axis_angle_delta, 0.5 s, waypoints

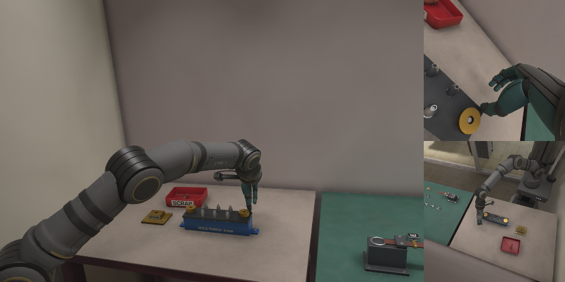R 611 -232 62, -1 0 -100, 99 16 -1, 35, tips 12 16 105, 20 64 106, 5 63 105. Camera -260 -556 534, 86 43 -28, 42 -90 -8

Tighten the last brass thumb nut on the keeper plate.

position: -4.3 -1.4 0.0; rotation: 0.07 -0.20 0.98 2.4; gripper: 3.6; thumb: 0.0 -0.1 0.0; index: 0.0 0.0 0.0; middle: 0.0 0.0 0.0
